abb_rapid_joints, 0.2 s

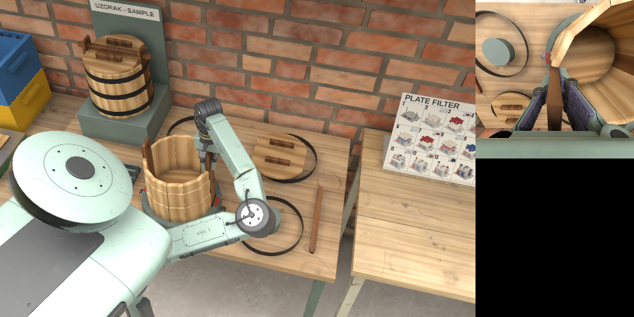R joints 55 109 -69 112 -64 101 -138, 631 39 231, 0 0 -100, -36 93 0, 12. Torso joints 617. Base. Camera -174 -586 1423, 56 35 -75, 57 -82 3
MoveAbsJ [55.4,108.9,-69.0,112.2,-63.9,101.0,-138.1], vmax, fine, tool0;
g_MoveTo 11.5;
Set_torso [617.2];
Set_base [0.0,0.0,0.0];

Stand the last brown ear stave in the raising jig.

MoveAbsJ [55.5,107.7,-70.2,113.6,-65.2,99.9,-137.9], vmax, fine, tool0;
g_MoveTo 0.4;
